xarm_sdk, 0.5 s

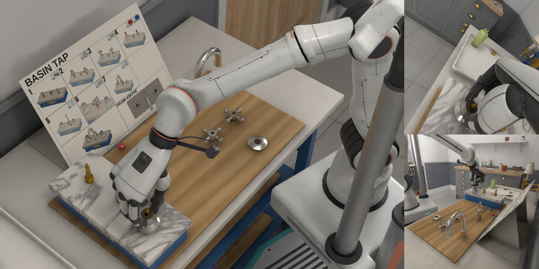R 225 530 131, -1 -1 -100, -17 99 -1, 10, tips 16 44 177, 27 87 178, 9 64 99, -14 59 88, -31 58 79. Camera -523 920 1352, 54 -39 -75, -58 -82 1
arm.set_servo_cartesian([224.5, 529.9, 131.0, -179.5, -0.6, -170.3])
arm.set_gripper_position(65)
arm.move_thumb(16.0, 43.6, 177.1)
arm.move_index(27.1, 86.9, 177.9)
arm.move_middle(9.3, 63.7, 98.6)
arm.move_ring(-14.3, 58.8, 88.0)
arm.move_little(-31.0, 57.6, 79.4)

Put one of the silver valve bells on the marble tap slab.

arm.set_servo_cartesian([224.4, 529.6, 131.1, -179.4, -0.5, -170.3])
arm.set_gripper_position(105)
arm.move_thumb(23.3, 39.5, 176.2)
arm.move_index(21.8, 93.2, 177.7)
arm.move_middle(9.3, 63.6, 97.7)
arm.move_ring(-14.4, 58.8, 88.1)
arm.move_little(-30.3, 57.7, 79.0)
